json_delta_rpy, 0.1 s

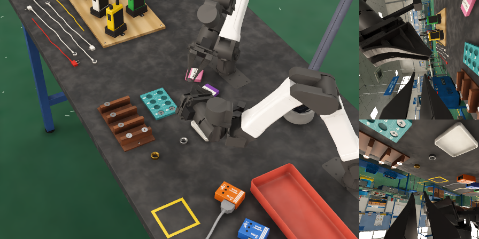R 290 -190 1011, 69 34 -64, -63 72 -29, 18. L 317 -129 1026, -11 -99 4, 32 -7 -94, 16. Camera 1095 893 2207, -40 -57 -71, -82 57 1

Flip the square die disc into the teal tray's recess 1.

{"right": {"position": {"x": 0.0, "y": -12.1, "z": -10.1}, "rotation": {"roll": 0.9, "pitch": 1.1, "yaw": -3.2}, "grip": 0.23}}
